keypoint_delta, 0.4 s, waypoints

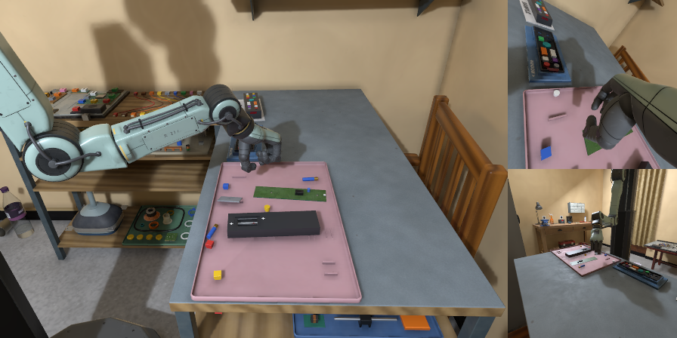R -2 507 830, -1 100 3, 74 -1 67, 5, tips 22 39 129, 24 74 131, 8 53 89, -13 48 79. Camera 1359, -2 52 85, 100 3 0

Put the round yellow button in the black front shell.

R518509381503499504503499488t500500500i500500500m500499500r500500500
